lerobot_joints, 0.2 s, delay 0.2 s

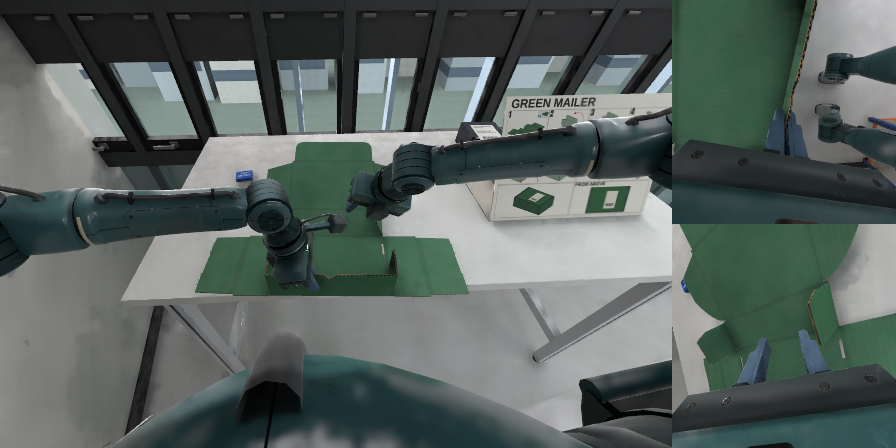R joints 95 45 -112 109 59 -49 95, 530 -142 101, 50 21 -84, -18 -92 -35, 39. L joints 82 21 -100 102 84 -66 -19, 394 -17 53, -4 -24 -97, -98 18 -1, 3. Torso joints 364. Base. Head -10 46. Camera 108 -13 513, 68 -12 -72, -17 -99 0
{"right_j1.pos": 95.1, "right_j2.pos": 44.6, "right_j3.pos": -112.2, "right_j4.pos": 108.9, "right_j5.pos": 58.8, "right_j6.pos": -48.6, "right_j7.pos": 95.0, "right_grip.pos": 36, "left_j1.pos": 81.9, "left_j2.pos": 21.1, "left_j3.pos": -99.7, "left_j4.pos": 101.7, "left_j5.pos": 84.2, "left_j6.pos": -65.9, "left_j7.pos": -19.4, "left_grip.pos": 2, "t1.pos": 364.4, "forward.pos": 0.0, "left.pos": 0.0, "turn_left.pos": 0.0, "pan.pos": -9.8, "tilt.pos": 46.3}

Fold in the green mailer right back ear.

{"right_j1.pos": 89.6, "right_j2.pos": 50.6, "right_j3.pos": -99.5, "right_j4.pos": 93.5, "right_j5.pos": 101.6, "right_j6.pos": -48.9, "right_j7.pos": 69.2, "right_grip.pos": 59, "left_j1.pos": 81.4, "left_j2.pos": 21.8, "left_j3.pos": -100.3, "left_j4.pos": 104.4, "left_j5.pos": 81.4, "left_j6.pos": -65.3, "left_j7.pos": -11.6, "left_grip.pos": 0, "t1.pos": 367.3, "forward.pos": 0.1, "left.pos": 0.0, "turn_left.pos": 0.0, "pan.pos": -9.8, "tilt.pos": 46.2}
